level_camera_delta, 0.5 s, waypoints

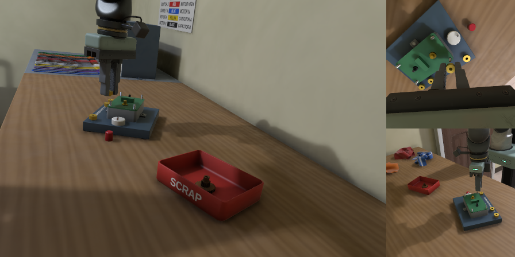R -173 163 686, 0 100 0, -53 0 -85, 16. Camera 256, 5 32 95, 99 -14 0

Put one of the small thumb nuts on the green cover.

R506504498501377500484
